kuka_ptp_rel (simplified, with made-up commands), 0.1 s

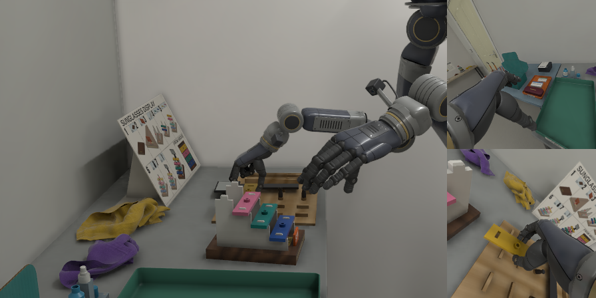R joints 33 19 -31 81 0 -60 15, 560 -292 879, 3 -1 -100, 96 -27 3, 33, tips 15 21 124, 23 70 125, 6 69 125, -10 41 58, -21 40 52. L joints 14 17 17 117 14 -75 7, 512 351 1100, 46 -15 -87, -80 -49 -34, 96, tips 15 12 123, 21 -106 124, 4 -106 125, -13 -107 122, -28 -104 102. Torso joints 692. Base. Camera 791 1337 1438, -10 -96 -26, -99 11 -4

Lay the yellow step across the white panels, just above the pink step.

R: PTP_REL {A1 -1.40, A2 2.19, A3 -0.03, A4 1.84, A5 -0.15, A6 -4.46, A7 1.90}
R: GRIP(18.7)
